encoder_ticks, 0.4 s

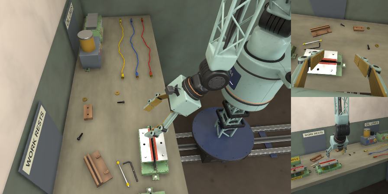R joints -38 40 137 44 -36 -3, 652 311 120, 61 -3 -79, -6 -100 0, 122. Torso joints 220. Base. Camera 718 784 849, -7 -64 -77, -100 10 0
1617,2506,3603,2547,1643,2010,122,220,0,0,2048

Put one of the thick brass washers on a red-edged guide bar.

1750,2518,3607,2453,1630,2016,72,220,0,0,2048
